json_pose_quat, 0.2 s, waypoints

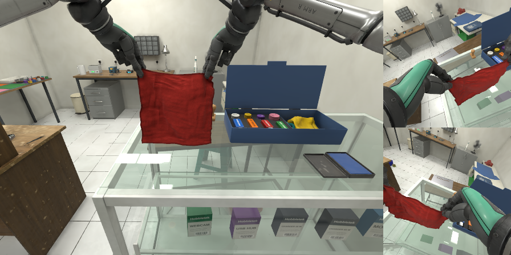R 654 -48 271, 3 35 -94, 100 0 4, 0, tips 14 40 125, 24 46 124, 5 46 125, -10 43 56, -22 42 51. L 650 147 274, 3 -34 -94, -100 1 -3, 0, tips 15 -40 125, 24 -50 125, 6 -48 125, -10 -43 56, -22 -41 51. Base. Head 0 23. Camera 130 0 365, 89 0 -46, 0 -100 0
{"right": {"position": [0.654, -0.048, 0.271], "rotation": [0.112, -0.694, -0.698, -0.137], "gripper": 0.000, "thumb": [0.014, 0.040, 0.125], "index": [0.024, 0.046, 0.124], "middle": [0.005, 0.046, 0.125], "ring": [-0.010, 0.043, 0.056], "little": [-0.022, 0.042, 0.051]}, "left": {"position": [0.650, 0.147, 0.274], "rotation": [0.112, 0.690, -0.702, 0.133], "gripper": 0.000, "thumb": [0.015, -0.040, 0.125], "index": [0.024, -0.050, 0.125], "middle": [0.006, -0.048, 0.125], "ring": [-0.010, -0.043, 0.056], "little": [-0.022, -0.041, 0.051]}, "base": [0.000, 0.000, 0.000], "head": [-0.002, 0.402]}

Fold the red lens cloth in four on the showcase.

{"right": {"position": [0.671, -0.048, 0.272], "rotation": [0.106, -0.696, -0.695, -0.144], "thumb": [0.017, 0.056, 0.120], "index": [0.022, 0.041, 0.122], "middle": [0.005, 0.040, 0.122], "ring": [-0.011, 0.044, 0.055], "little": [-0.021, 0.042, 0.052]}, "left": {"position": [0.668, 0.147, 0.275], "rotation": [0.106, 0.689, -0.703, 0.138], "thumb": [0.016, -0.056, 0.120], "index": [0.021, -0.041, 0.122], "middle": [0.006, -0.042, 0.122], "ring": [-0.011, -0.044, 0.055], "little": [-0.021, -0.041, 0.051]}}
